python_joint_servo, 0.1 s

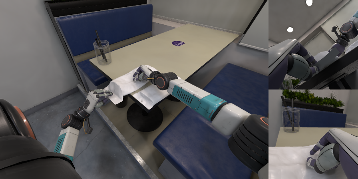R joints 71 -7 -89 59 79 -13 26, 534 345 254, -15 67 -73, 73 57 37, 0, tips 14 37 122, 16 59 122, 6 36 87, -9 31 78, -18 32 70. L joints -17 -1 45 103 134 -62 -107, 362 376 235, 95 -22 -21, -20 5 -98, 0, tips 15 -41 123, 21 -53 121, 5 -50 124, -12 -47 120, -28 -50 106. Torso joints 378. Camera 118 48 656, 58 42 -70, 59 -81 0
right.servo_j([1.233, -0.116, -1.559, 1.033, 1.378, -0.220, 0.459])
right.gripper.move(0.000)
right.move_thumb(0.014, 0.037, 0.122)
right.move_index(0.016, 0.059, 0.122)
right.move_middle(0.006, 0.036, 0.087)
right.move_ring(-0.009, 0.031, 0.078)
right.move_little(-0.018, 0.032, 0.070)
left.servo_j([-0.291, -0.011, 0.792, 1.804, 2.342, -1.076, -1.869])
left.gripper.move(0.000)
left.move_thumb(0.015, -0.041, 0.123)
left.move_index(0.021, -0.053, 0.121)
left.move_middle(0.005, -0.050, 0.124)
left.move_ring(-0.012, -0.047, 0.120)
left.move_little(-0.028, -0.050, 0.106)
torso.move(0.378)

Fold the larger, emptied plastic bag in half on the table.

right.servo_j([1.228, -0.118, -1.561, 1.024, 1.387, -0.217, 0.447])
right.gripper.move(0.003)
right.move_thumb(0.009, 0.030, 0.124)
right.move_index(0.016, 0.059, 0.123)
right.move_middle(0.006, 0.037, 0.087)
right.move_little(-0.017, 0.032, 0.071)
left.servo_j([-0.288, -0.009, 0.790, 1.801, 2.341, -1.075, -1.868])
left.move_thumb(0.021, -0.078, 0.099)
left.move_index(0.020, -0.033, 0.111)
left.move_middle(0.005, -0.036, 0.116)
left.move_ring(-0.012, -0.048, 0.120)
